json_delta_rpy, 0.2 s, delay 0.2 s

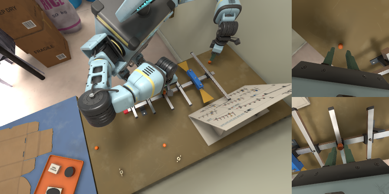R 375 -170 123, 0 0 -100, -50 -87 0, 25. L 487 244 64, 0 0 -100, 17 -99 0, 36. Base. Camera 539 -465 779, -31 28 -91, 80 59 -9

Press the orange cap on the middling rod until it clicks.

{"right": {"position": {"x": -0.2, "y": 0.2, "z": 0.4}, "grip": 0.00}}
